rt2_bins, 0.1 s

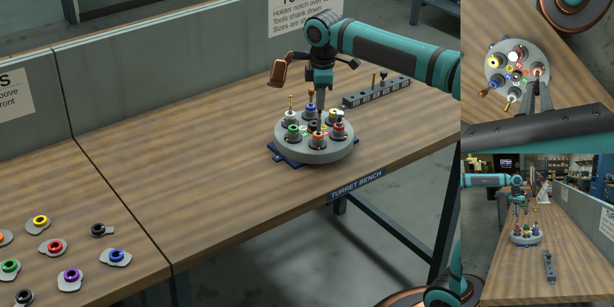R 527 144 194, 1 0 -100, -87 50 -1, 11. Base. Camera -675 1038 1102, 72 -37 -59, -47 -88 -3

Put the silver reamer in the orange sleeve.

0 128 128 126 128 128 128 255 128 128 128
